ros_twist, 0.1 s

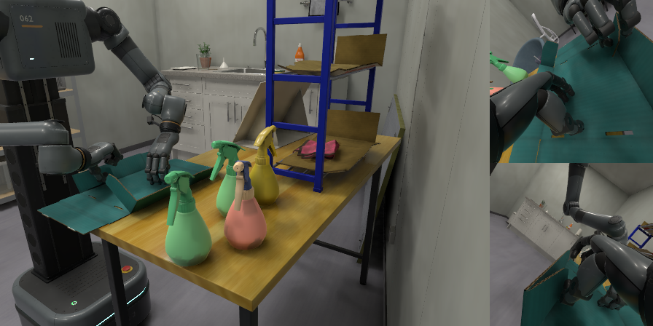R 358 -19 48, -14 58 -80, -16 78 60, 29, tips 18 15 108, 27 78 109, 6 44 75, -13 40 66. L 478 64 18, 1 0 -100, -34 94 0, 54, tips 17 -11 123, 27 -84 124, 6 -79 124, -16 -82 121. Base. Camera 1250 -613 413, -53 78 -34, 83 56 -1

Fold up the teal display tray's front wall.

right_twist: {linear: {x: 0.092, y: -0.180, z: 0.083}, angular: {x: 0.00, y: 0.00, z: 0.00}}
right_gripper: {position: 0.029}
right_thumb: {thumb_x: 0.000, thumb_y: 0.000, thumb_z: 0.000}
right_index: {index_x: 0.000, index_y: 0.000, index_z: 0.000}
right_middle: {middle_x: 0.000, middle_y: 0.000, middle_z: 0.000}
right_ring: {ring_x: 0.000, ring_y: 0.000, ring_z: 0.000}
left_twist: {linear: {x: 0.000, y: 0.000, z: 0.000}, angular: {x: 0.00, y: 0.00, z: 0.00}}
left_gripper: {position: 0.039}
left_thumb: {thumb_x: 0.000, thumb_y: 0.000, thumb_z: 0.000}
left_index: {index_x: 0.000, index_y: 0.000, index_z: 0.000}
left_middle: {middle_x: 0.000, middle_y: 0.000, middle_z: 0.000}
left_ring: {ring_x: 0.000, ring_y: 0.000, ring_z: 0.000}
cmd_vel: {linear: {x: 0.000, y: 0.000}, angular: {z: 0.00}}
